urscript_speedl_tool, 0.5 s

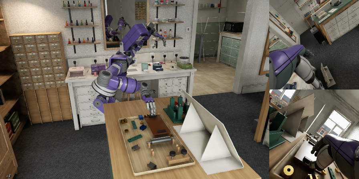R 104 663 1199, 11 87 -49, 19 -50 -85, 24, tips 15 28 124, 23 67 125, 6 67 126, -10 40 66. L 260 375 2160, 0 100 0, -97 0 -24, 96, tips 15 12 123, 21 -106 124, 4 -106 125, -13 -107 122. Base. Camera 1580, -1 37 93, 100 2 0

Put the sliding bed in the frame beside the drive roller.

speedl(in_tool([0.000, -0.020, 0.035, 0.00, 0.00, 0.00]), a=5) # right
rq_move(191) # right
set_thumb([0.000, 0.000, 0.000]) # right
set_index([0.000, 0.000, 0.000]) # right
set_middle([0.000, 0.000, 0.000]) # right
set_ring([0.000, 0.000, 0.000]) # right
speedl(in_tool([0.000, 0.000, 0.000, 0.00, 0.00, 0.00]), a=5) # left
rq_move(0) # left
set_thumb([0.000, 0.000, 0.000]) # left
set_index([0.000, 0.000, 0.000]) # left
set_middle([0.000, 0.000, 0.000]) # left
set_ring([0.000, 0.000, 0.000]) # left
set_base([0.000, 0.000, 0.000])
